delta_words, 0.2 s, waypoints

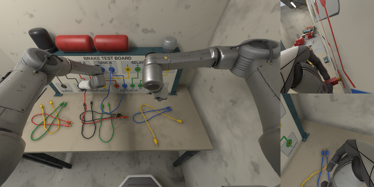R 74 461 418, -36 83 43, 92 39 1, 12, tips 17 31 122, 18 72 124, 7 47 80, -11 44 71. L -427 608 611, -29 90 33, 96 29 3, 0, tips 18 -39 123, 20 -63 124, 7 -49 67, -11 -46 60. Base. Head -1 47. Camera 703, 0 74 68, 100 0 0

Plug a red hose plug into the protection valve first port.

R right 0 close 1t500499500i500500500m500500500r500500500 L right 2 up 1 away 2 tipaway 1 close 1t503465479i506532476m500500500r500500500 B500500500
